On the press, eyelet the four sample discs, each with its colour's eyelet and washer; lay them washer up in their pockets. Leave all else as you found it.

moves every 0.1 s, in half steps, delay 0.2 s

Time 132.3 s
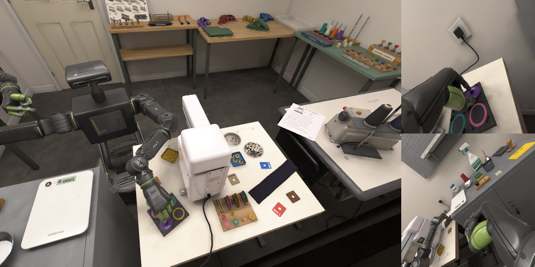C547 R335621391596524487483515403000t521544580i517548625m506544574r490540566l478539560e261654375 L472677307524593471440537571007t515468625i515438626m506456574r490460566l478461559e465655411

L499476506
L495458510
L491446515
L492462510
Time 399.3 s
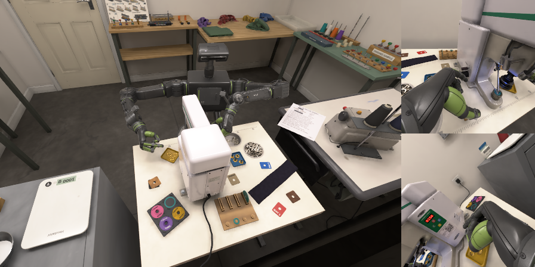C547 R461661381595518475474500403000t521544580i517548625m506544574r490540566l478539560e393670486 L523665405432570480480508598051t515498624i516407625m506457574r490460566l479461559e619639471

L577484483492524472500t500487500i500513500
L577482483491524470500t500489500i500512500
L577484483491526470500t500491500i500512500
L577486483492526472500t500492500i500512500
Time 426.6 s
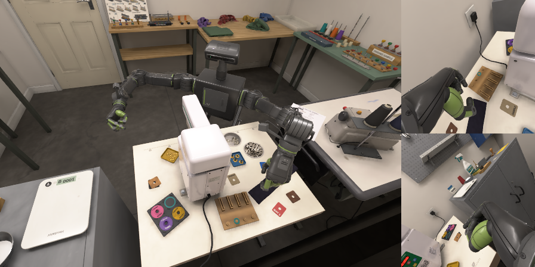C547 R416649397572518433432500427000t521544580i517548625m506544574r490540566l478539560e405657522 L560643329485597517527487595016t517475606i517431607m506457574r490460566l478461560e604633401

hold
hold
hold
L500500500
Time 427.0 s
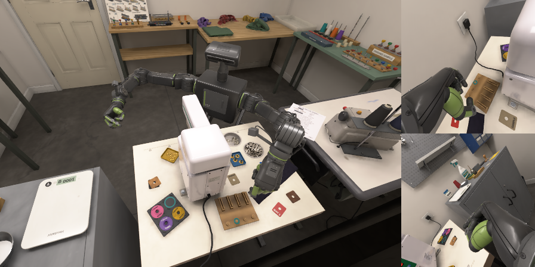C547 R412649400568518429428500431000t521544580i517548625m506544574r490540566l478539560e407657525 L552643325486597518532487594016t517475606i517431607m506457574r490460566l478461560e600633394

hold
hold
hold
L497514492498502504500
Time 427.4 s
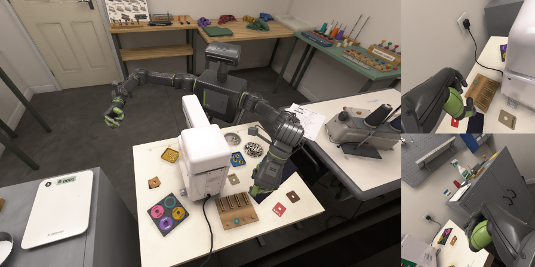C547 R412649400568518429428500430000t521544580i517548625m506544574r490540566l478539560e407657525 L552643325486597518532487594016t517475606i517431607m506457574r490460566l478461560e600633394

L493532481498506508500
L489556467497508511500
L484570458493508511500
L481580455491506508500
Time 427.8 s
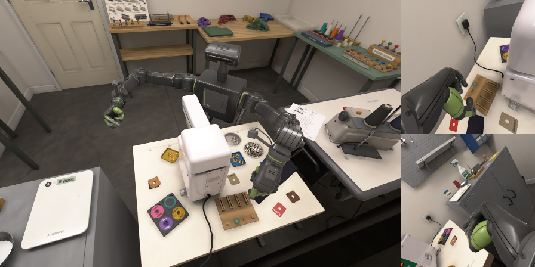C547 R412649400568518429428500430000t521544580i517548625m506544574r490540566l478539560e407657525 L551647323484597517534489593016t517475606i517431607m506457574r490460566l478461560e601635393

L480580453490502504500
L479578454488496500500
L480572461488492496500
L485552472490492495500
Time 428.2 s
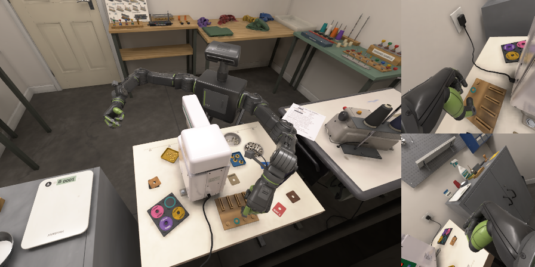C547 R412649400568518429428500430000t521544580i517548625m506544574r490540566l478539560e407657525 L547663313479597512539496592016t517475606i517431607m506457574r490460566l478461560e599645391

L491532482492494495500e490506495
L497514492
hold
hold
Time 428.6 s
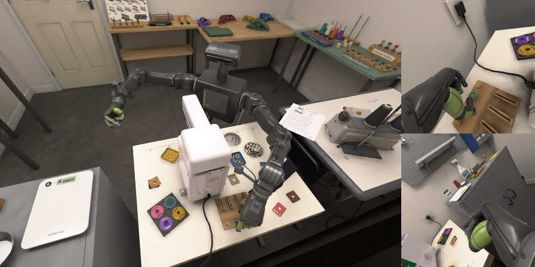C547 R412649400568518429428500430000t521544580i517548625m506544574r490540566l478539560e407657525 L543676306483598505534501594016t517475606i517431607m506457574r490460566l478461560e597650389

L502514503
L503532505
L504536502
L501526502
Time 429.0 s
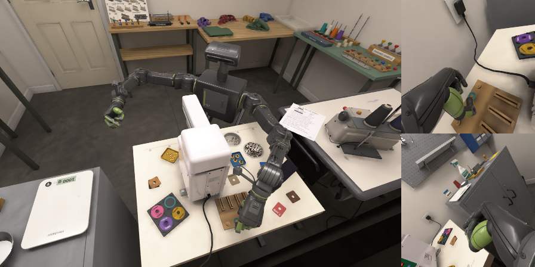C547 R412649400568518429428500430000t521544580i517548625m506544574r490540566l478539560e407657525 L543678306483598504533502594016t517475606i517431607m506457574r490460566l478461560e598651389

L501512502
hold
hold
L501498502t501495500i501505500
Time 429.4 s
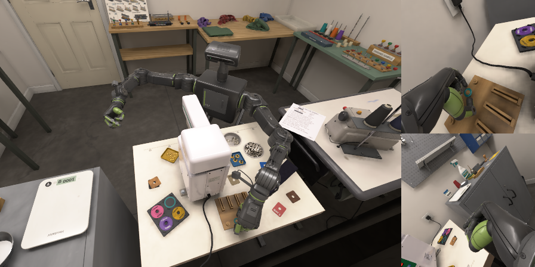C547 R412649400568518429428500430000t521544580i517548625m506544574r490540566l478539560e407657525 L543684306483598504533502594016t517475606i517431607m506457574r490460566l478461560e600654389

hold
hold
Li500505500
Lt500499500
Lt500498500i500502500
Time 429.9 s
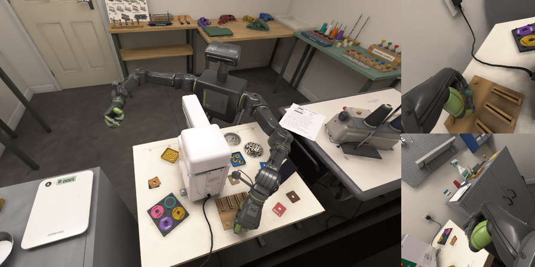C547 R412649400568518429428500430000t521544580i517548625m506544574r490540566l478539560e407657525 L543684306483598504533502594009t517470606i518436607m506457574r490460566l478461560e600654389

Lt500501499r500500499l501500499
Lm500500498r500500498l501500498
Lt500499499i500502499r500500497l501500497
Lt500499500m500500498
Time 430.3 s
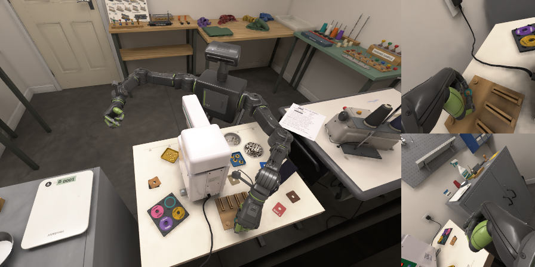C547 R412649400568518429428500430000t521544580i517548625m506544574r490540566l478539560e407657525 L543684306483598504533502594008t517470606i518438608m506457574r490460566l478461560e600654389

Lm500500498r500499498
Li500502500
hold
L503496501
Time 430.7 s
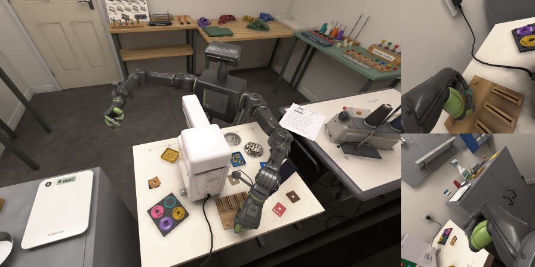C547 R412649400568518429428500430000t521544580i517548625m506544574r490540566l478539560e407657525 L543684306483598504533502594008t517470606i518438607m506457571r490460563l479461557e600654389

L503482501
L501464502
L501446513502500503500
L504438528506502506500
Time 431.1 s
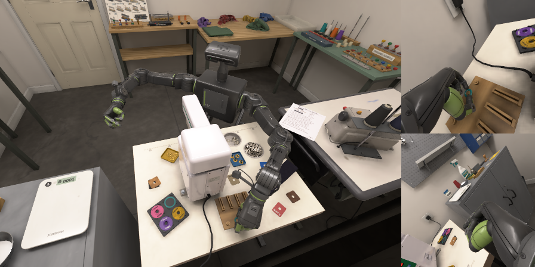C547 R412649400568518429428500430000t521544580i517548625m506544574r490540566l478539560e407657525 L544682306483598504533502594007t517470606i518439608m506457570r490459563l479461557e599653389

L507432545510504513500
L508430559515506517500
L508430566515506517500e535480511
L508428566515506517500e535476514
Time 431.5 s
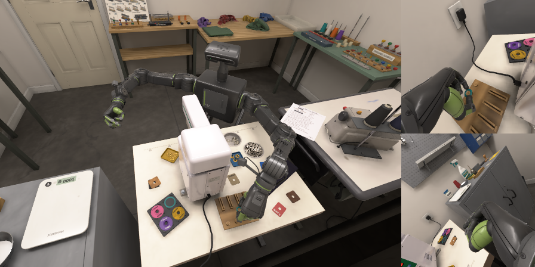C547 R412649400569518429428500430000t521544580i517548625m506544574r490540566l478539560e407657525 L544668313476597510535499594007t517470606i518439608m506457570r490459563l479461557e602649390

L508428566516504514500
L506428567517500508500
L504428566517494501500
L504428566516492495500
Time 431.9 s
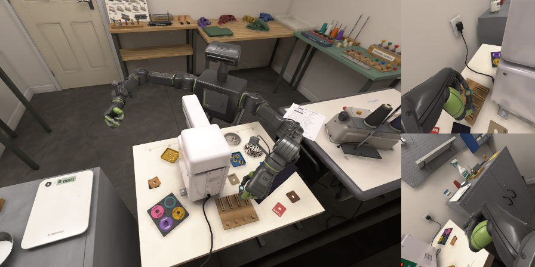C547 R412648400568518429428500430000t521544580i517548625m506544574r490540566l478539560e407657525 L545653328466592521538493592007t517470606i518439608m506457570r490459563l479461557e609645393

L501432563517488489500
L500438557515486486500
L500454542510488486500
L501470528507492489500
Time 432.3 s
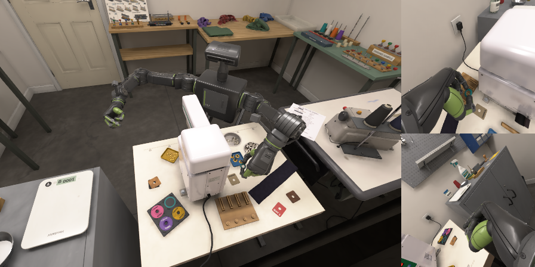C547 R412649400568518429428500430000t521544580i517548625m506544574r490540566l478539560e407657525 L545638342468590530531480593007t517470606i518439608m506457570r490459563l479461557e609637395

L503484512
hold
hold
hold
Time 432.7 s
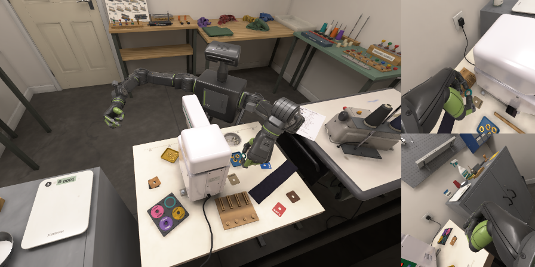C547 R412649400568518429428500430000t521544580i517548625m506544574r490540566l478539560e407657525 L545632347472591532525474593007t517470606i518439608m506457570r490459563l479461557e605631396

B500500501
B497497507
B493493520
L500496504 B488488534
B483484547
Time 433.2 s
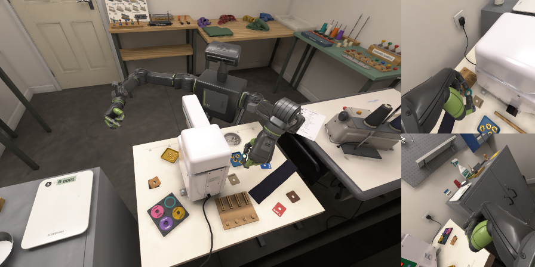C547 R413649399569518430429500429000t521544580i517548625m506544574r490540566l478539560e406657525 L547633347472590532524474594007t517470606i518439608m506457570r490459563l479461557e606631397

B480481557
B477478566
B476475571
B475474574
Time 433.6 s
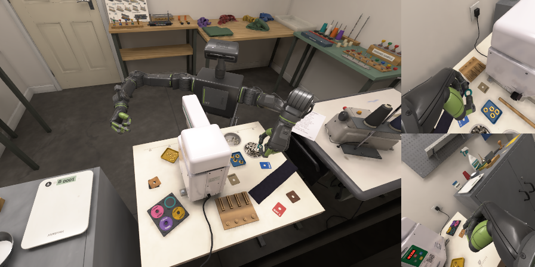C547 R426648391579518442441500420000t521544580i517548625m506544574r490540566l478539560e401657516 L566632361467590527509474596007t517470606i518439608m506457570r490459563l479461557e616631416

B476474573
B477476569
B478478563
B481482554
